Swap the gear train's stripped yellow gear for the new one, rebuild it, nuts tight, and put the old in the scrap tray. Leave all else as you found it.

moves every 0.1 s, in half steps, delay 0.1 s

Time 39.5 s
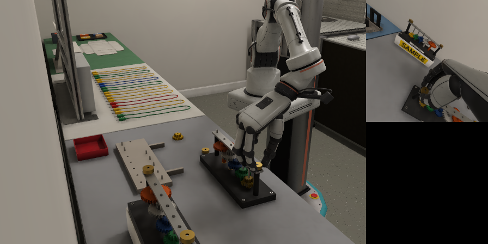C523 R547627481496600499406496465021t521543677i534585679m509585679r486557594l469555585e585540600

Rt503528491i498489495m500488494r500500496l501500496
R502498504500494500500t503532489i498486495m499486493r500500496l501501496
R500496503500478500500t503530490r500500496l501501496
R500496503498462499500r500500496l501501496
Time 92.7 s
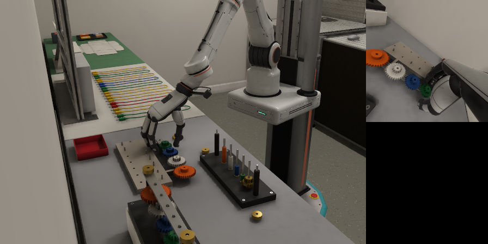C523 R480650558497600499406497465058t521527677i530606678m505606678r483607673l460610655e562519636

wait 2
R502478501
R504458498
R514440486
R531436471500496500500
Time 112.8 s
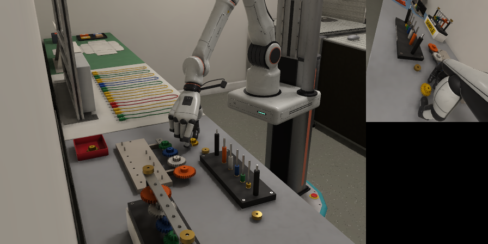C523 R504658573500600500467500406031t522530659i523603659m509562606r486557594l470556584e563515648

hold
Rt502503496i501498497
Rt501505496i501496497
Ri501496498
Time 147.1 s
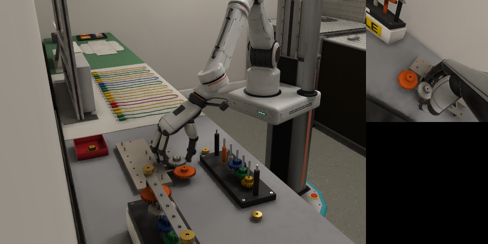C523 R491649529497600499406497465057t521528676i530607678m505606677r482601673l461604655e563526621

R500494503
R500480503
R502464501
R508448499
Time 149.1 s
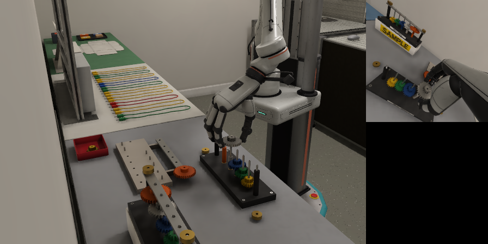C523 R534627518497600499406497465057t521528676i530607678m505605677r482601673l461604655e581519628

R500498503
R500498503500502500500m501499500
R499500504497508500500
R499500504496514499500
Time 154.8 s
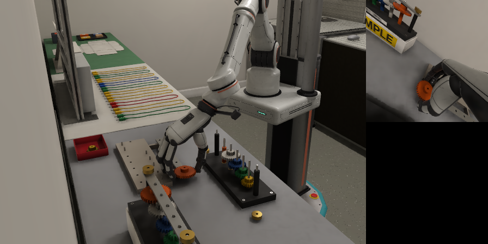C523 R497649512497600499406497465065t521524676i530611678m506610678r482606673l460608655e564533612

hold
R500496503
R500482503
R500466503
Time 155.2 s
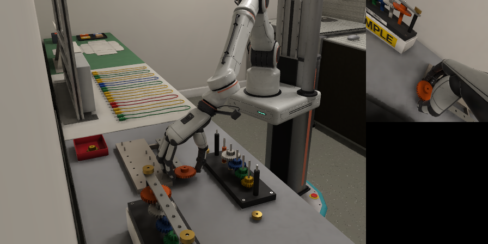C523 R497649512497600499406497465065t521524676i530611678m506610678r482605673l460608655e564533612

R505450504
R512444507
R526438516
R541436523
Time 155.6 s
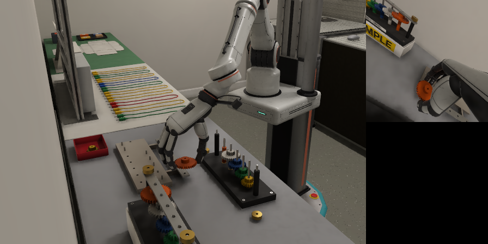C523 R499638513497600498406496465065t521524676i530611678m506610678r482605673l460608655e567527618

R552432527
R557432531
R566438536
R574452540
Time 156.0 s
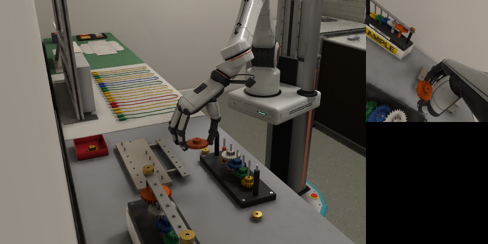C523 R511624519496600498406496465065t521524676i530611678m506610678r482605673l460608655e575519629

R578474541
R574494540
R554514532
R535526521
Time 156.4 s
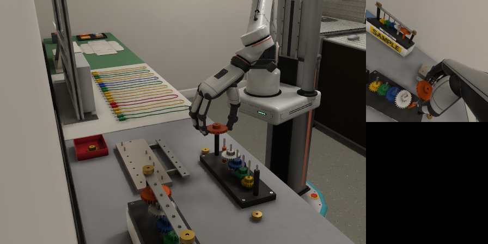C523 R527620527496600498406495465065t521524676i530611678m506610678r482605673l460608655e581514638

R517534511
R505532504
R500518503
R500506503
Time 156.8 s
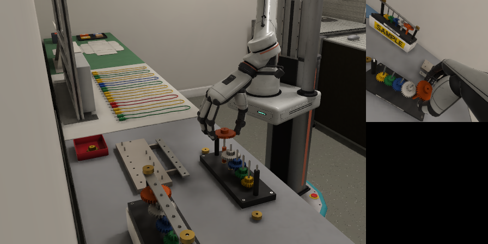C523 R530627528497600499406496465065t521524676i530611678m506610678r482605673l460608655e581515636

hold
hold
R500498503504494501500
R500498503506490502500
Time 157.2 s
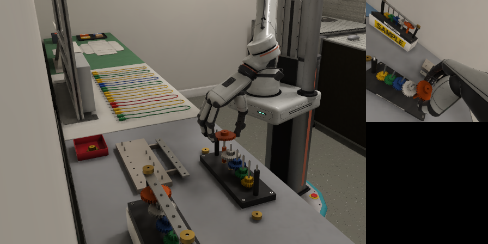C523 R530627529497600500407497463065t521524676i530611678m506610678r482605673l460608655e581515636

R499500502503492503500
R497504503
R499506504
R500506503
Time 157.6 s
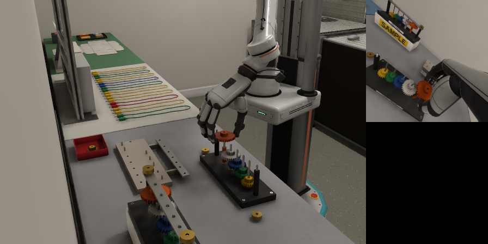C523 R530628529496600501409497460065t521524676i530611678m506610678r482605673l460608655e581515635

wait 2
R500498503
hold
R500500503
R500510503
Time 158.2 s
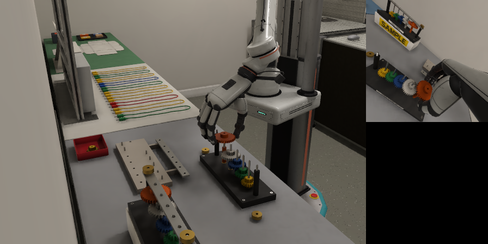C523 R530629529496600501408496460065t521524676i530611678m506610678r482605673l460608655e581515635

R500522503
R500526503
R500522503t500506500i500496500m500498499
R500516503500500500500t500502500i500499500m500499500
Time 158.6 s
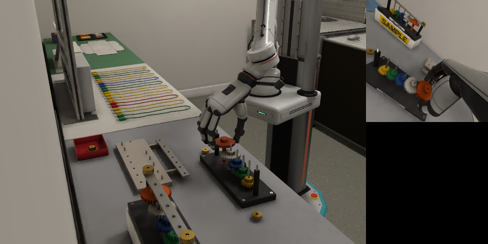C523 R530634529496600502409497460065t521524676i530611678m506610678r482605673l460608655e581516633

R500514503t500499500i500501500m500501500r500501500l500501500
Rt500499500i500501500m500502500r500502500l500502500
Rt500498500i500502500m500502500r500503500l500503500
Rt500498500i500503500m500503500r500503500l500503500
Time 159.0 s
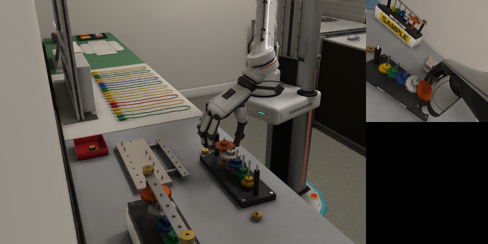C523 R530636529496600502409497460069t521522677i531613678m506612678r482607673l460610655e580517631

Rt500494500i500505500m500506500r500507500l500507500
Ri500503500m500505500r500509500l500508500
Ri499501500l500507500
hold
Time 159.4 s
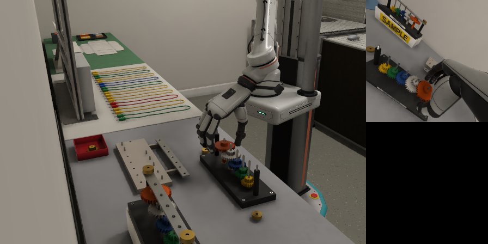C523 R530636529496600502409497460079t521517677i530617678m506617678r482616673l460619656e580517631

R499484502
R499470502
R500464503
R500466503
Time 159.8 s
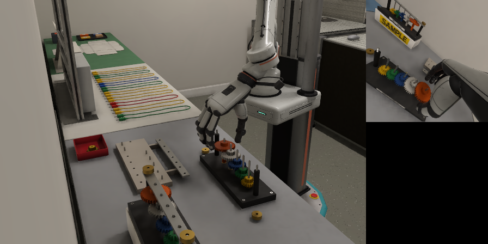C523 R530632529496600502409497460079t521516677i530617678m506617678r482617673l460620656e580516633

R502478501
hold
R500500503
hold
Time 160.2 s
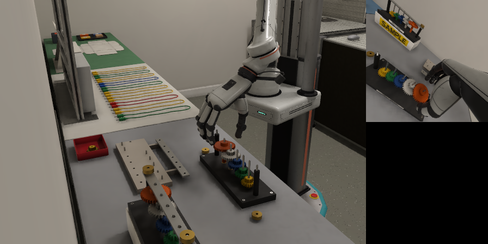C523 R530629529496600502409497460079t521516677i530617678m506617678r482617673l460620656e581515635

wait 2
Rt500499500i500502500
Rt500492501i501510502m501505501r501492498l501498500
Rt500481501i502516502m501515501r501462483l504475498
Rt501474499i503524499m502525500r502447455l508446479
Rt501478497i503521497m503525499r504455437l508443449
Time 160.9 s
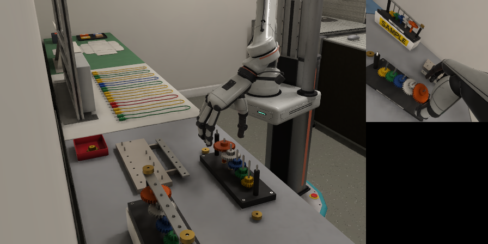C523 R530629529496600502409497460117t521496677i532636680m507634679r483575650l465587650e581515635

Rr502481445l505468437
Rt500495499r501497471l500492457
Rl500501483
Rr500500498l501501496
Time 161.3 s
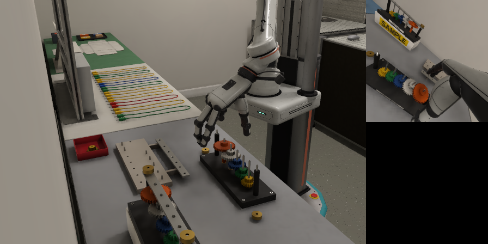C523 R530629529496600502409497460136t521484675i534649677m509649678r486557596l469555588e581515635

Rr500500499l501500498
hold
R500488503t500505501i500494501m500495500
R500470503
R497458503t500505501m500496500
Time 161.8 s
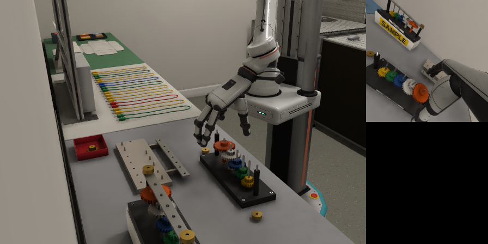C523 R530627529496600502409497460136t522487676i534644678m509646678r486557594l470555585e581515636

R491458505t500505501i500498500m500499500r500500499l501501499
R485468506t500509502i500496501m500498500r500500496l501501497
R485480506t500502500i500497500m500496500r500501500l501500500
R485490506t500502500i500499500m500499500r500501500l500499500
